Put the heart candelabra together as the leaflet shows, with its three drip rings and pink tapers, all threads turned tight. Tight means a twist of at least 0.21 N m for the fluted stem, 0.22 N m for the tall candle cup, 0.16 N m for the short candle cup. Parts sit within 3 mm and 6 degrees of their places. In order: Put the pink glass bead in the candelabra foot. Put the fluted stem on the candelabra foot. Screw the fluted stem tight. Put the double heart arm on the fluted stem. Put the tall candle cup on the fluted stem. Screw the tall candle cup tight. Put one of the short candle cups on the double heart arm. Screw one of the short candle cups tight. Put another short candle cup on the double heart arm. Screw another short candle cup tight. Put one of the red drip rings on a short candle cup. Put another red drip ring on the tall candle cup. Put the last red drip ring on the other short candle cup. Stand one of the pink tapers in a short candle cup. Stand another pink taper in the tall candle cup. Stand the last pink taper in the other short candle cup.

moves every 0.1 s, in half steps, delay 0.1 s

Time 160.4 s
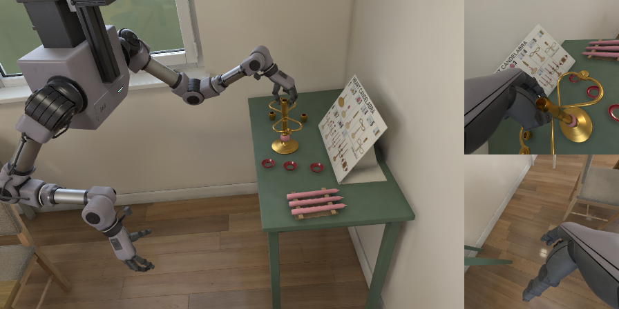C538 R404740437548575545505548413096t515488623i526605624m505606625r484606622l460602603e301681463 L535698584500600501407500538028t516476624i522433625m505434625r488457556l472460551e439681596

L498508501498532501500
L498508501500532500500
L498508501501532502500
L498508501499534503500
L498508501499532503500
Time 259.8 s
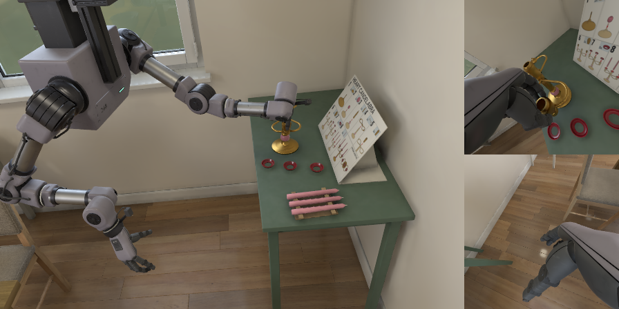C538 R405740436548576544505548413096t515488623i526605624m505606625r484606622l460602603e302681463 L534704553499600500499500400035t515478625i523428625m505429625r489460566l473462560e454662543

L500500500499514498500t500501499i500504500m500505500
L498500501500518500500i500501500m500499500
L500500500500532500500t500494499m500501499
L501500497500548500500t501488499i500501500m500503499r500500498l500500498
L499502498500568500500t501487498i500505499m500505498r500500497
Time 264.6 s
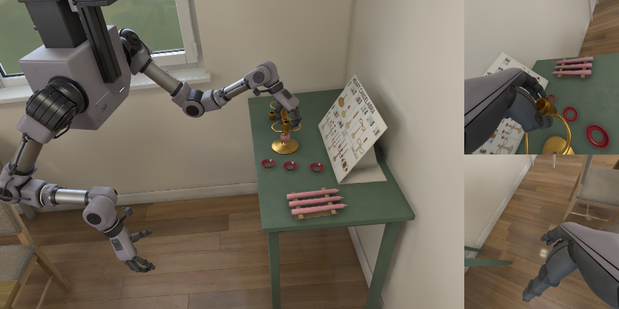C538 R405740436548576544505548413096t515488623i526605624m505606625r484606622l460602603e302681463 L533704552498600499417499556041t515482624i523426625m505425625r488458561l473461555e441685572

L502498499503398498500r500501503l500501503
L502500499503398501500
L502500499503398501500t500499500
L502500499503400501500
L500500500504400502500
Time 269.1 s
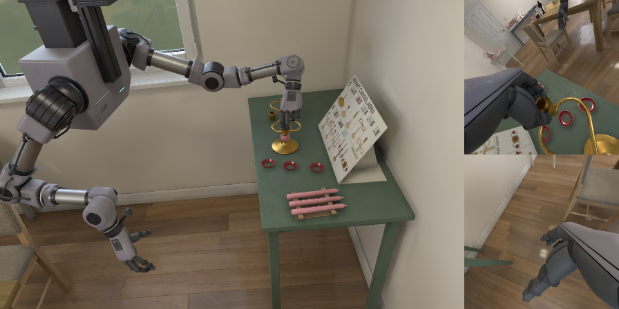C538 R405740436548575544505548413096t515488623i526605624m505606625r484606622l460602603e302681463 L534704553501600500532500595030t516476624i522431625m505432625r488458556l472460551e465654572

Lt499491498i500504499m500503499r500499500
Lt500495499i500502499m500502499
L499498498501498502500t500499500i500501500m500501500r500501500
L499498498500492500500t501500500i500499500m500499500r500501500
L500500500500484500500t501500500
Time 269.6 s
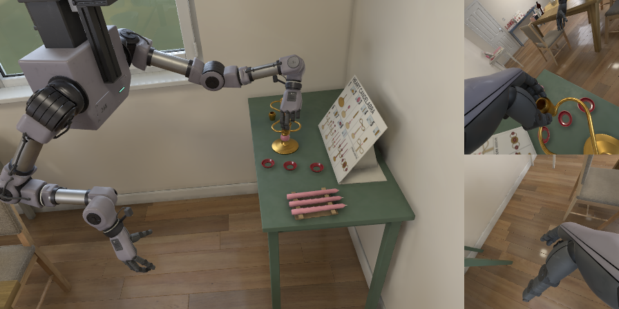C538 R405740436548576544505548413096t515488623i526605624m505606625r484606622l460602603e302681463 L534704553500600500531500595032t515478625i523430625m505431625r488458556l472460551e465654572

L500502500500468500500t500500499i500498500m500499500
L500500500500438500500m500499500
L498502501498414501500t500503500i500496500m500496500
L498502501498398501500t500504500
L499502498500392500500t500503500m500496500r500501502l500501502
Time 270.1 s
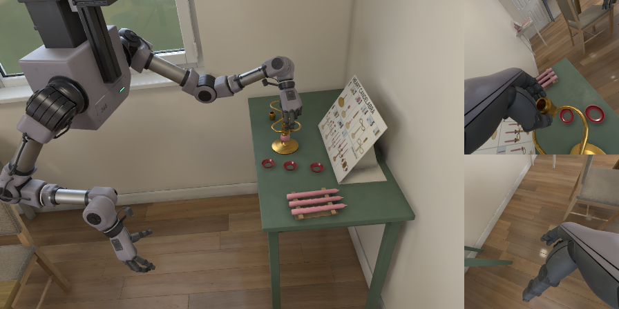C538 R405740436548576545505548413096t515488623i526605624m505606625r484606622l460602603e302681463 L534704553500600500479500598038t515480624i523427625m505428625r488458556l472460551e456670577

L499500498500388500500t500501500r500501505l500501504
L500502500499388498500t500499500r500502507l501502505
L500502500500390500500l500501505
L500500500502390499500r500501505l500501504
L502500499502388499500r500500503
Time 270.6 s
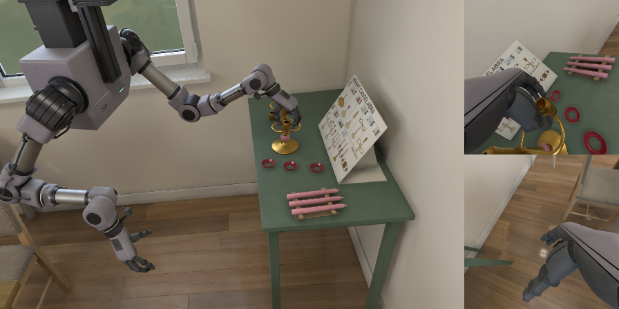C538 R405740436548576544505548413096t515488623i526605624m505606625r484606622l460602603e302681463 L534704553499600499405500532041t515481624i523425625m505425625r489460563l473462557e439686569

L502502499503386501500
L502500499504388502500l500500501
L501500497504388502500
L501500497503390501500
L500500500503388501500
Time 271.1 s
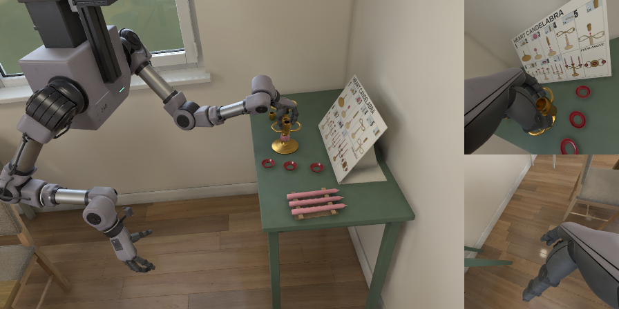C538 R405740436548576544505548413096t515488623i526605624m505606625r484606622l460602603e302681463 L534704552500600498424499435041t515481624i523425625m505425625r489460566l473462559e437683549

L500498500504386502500
L503496501504396502500
L501496502504434502500
L498498501501476502500
hold
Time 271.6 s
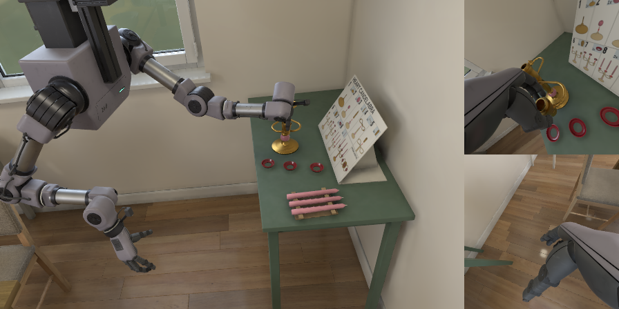C538 R405740436548575544505548413096t515488623i526605624m505606625r484606622l460602603e302681463 L534704552501600500495500400041t515481624i523425625m505425625r489460566l473462560e452664543

hold
hold
hold
L501500502
hold
L501498502
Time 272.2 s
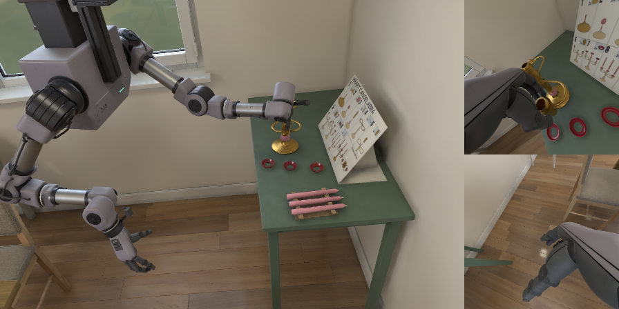C538 R405740436548576544505548413096t515488623i526605624m505606625r484606622l460602603e302681463 L534704552500600499495499400041t515481624i523425625m505425625r489460566l473462560e453664543

hold
hold
hold
L500502500501502502500t500497500i500503500m500504500
L498502501501504502500t500496500i500504500m500505500
L498502501501504502500t500496500i500504500m500505500
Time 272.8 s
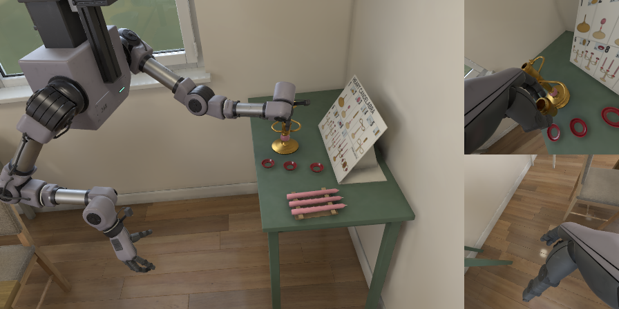C538 R405740436548576544505548413096t515488623i526605624m505606625r484606622l460602603e302681463 L534704553500600500495500400038t515480624i523427625m505427625r489460566l473462560e453664543

L500502500500504500500t500497500i500504500m500505500
L500500500500506500500t500502500i500504500m500505500
L500500500500510500500i500505500m500501500
L500500500500514500500t500493499i500502500m500503499
L499500498500520500500t501478495i499508497m500509496r500500498l500500498
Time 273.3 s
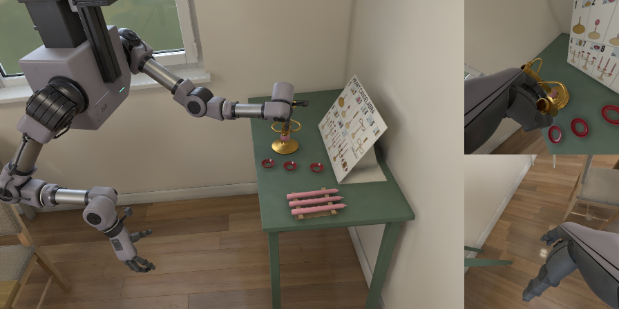C538 R405740436548576545505548413096t515488623i526605624m505606625r484606622l460602603e302681463 L534704553499600500488500401033t515480624i522432626m505432626r489460566l473462560e452665544

L499500498500538500500t503467489i499514495m500515493r500500497
L500500500500554500500t501476493i499513496m500513495l500500497
L500500500500562500500t502476493i499514496m500514495r500500497
L500500500500564500500t502473491i499515496m500515494r500500497l500500498
L500500500500566500500t503469489i499517495m500517493l500500498
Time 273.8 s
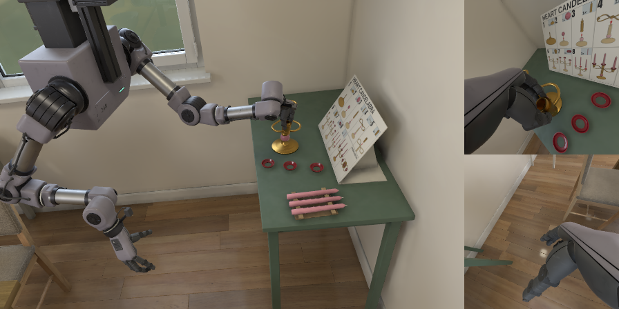C538 R405740436548576545505548413096t515488623i526605624m505606625r484606622l460602603e302681463 L534704553499600500447500415029t515476624i522432625m505433625r489460562l473462556e444675545

L500500500500562500500t503466487i499518494m500518492r500499497l500500498
L500500500499550498500l500500498
L500500500499538498500r500499497l500499498
L500500500500534500500t503470489i499517495m500516493l500499498
L500500500500532500500t502476493i499513497m500513495r500499498l500499498
